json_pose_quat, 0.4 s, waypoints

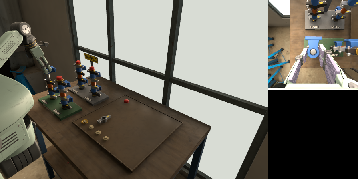R 713 362 1052, 29 -11 -95, -35 -94 0, 34. Base. Camera 0 -486 1443, 82 32 -47, 37 -93 2
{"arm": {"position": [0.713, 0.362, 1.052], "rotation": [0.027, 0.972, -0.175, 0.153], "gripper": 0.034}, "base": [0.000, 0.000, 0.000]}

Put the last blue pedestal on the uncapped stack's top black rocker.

{"arm": {"position": [0.713, 0.362, 1.009], "rotation": [0.027, 0.972, -0.179, 0.153], "gripper": 0.024}}
